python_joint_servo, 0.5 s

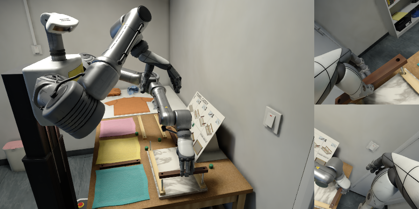R joints 73 78 -28 118 -96 101 -126, 499 -261 515, 0 0 -100, 100 0 0, 104, tips 9 -10 133, 25 112 135, 7 113 135, -11 113 131. L joints 78 8 -84 74 83 -40 -6, 594 -248 126, -1 -1 -100, -8 100 -1, 19, tips 16 -33 134, 24 -69 135, 7 -69 135, -11 -68 132. Torso joints 786. Base. Camera 465 -1010 771, 3 92 -39, 100 -4 -2
right.servo_j([1.281, 1.364, -0.488, 2.063, -1.678, 1.756, -2.199])
right.gripper.move(0.104)
right.move_thumb(0.009, -0.010, 0.133)
right.move_index(0.025, 0.112, 0.135)
right.move_middle(0.007, 0.113, 0.135)
right.move_ring(-0.011, 0.113, 0.131)
left.servo_j([1.365, 0.140, -1.461, 1.287, 1.452, -0.698, -0.105])
left.gripper.move(0.019)
left.move_thumb(0.016, -0.033, 0.134)
left.move_index(0.024, -0.069, 0.135)
left.move_middle(0.007, -0.069, 0.135)
left.move_ring(-0.011, -0.068, 0.132)
torso.move(0.786)
base.move(0.000, 0.000, 0.000)

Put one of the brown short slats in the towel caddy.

left.servo_j([1.352, 0.129, -1.466, 1.271, 1.443, -0.688, -0.113])
left.gripper.move(0.005)
left.move_thumb(0.014, -0.049, 0.129)
left.move_index(0.023, -0.060, 0.132)
left.move_middle(0.007, -0.066, 0.134)
left.move_ring(-0.012, -0.065, 0.131)
